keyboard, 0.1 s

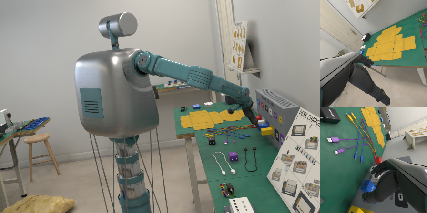R 405 522 1828, 44 90 -4, 8 1 100, 60, tips 15 9 124, 24 85 125, 6 84 125. L -120 410 2296, 0 100 0, -71 0 -70, 96, tips 15 12 123, 21 -106 124, 4 -106 125. Base. Camera 1424, -3 20 98, 99 15 0

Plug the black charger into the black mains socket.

R> a12 r2 w4 e3 x1
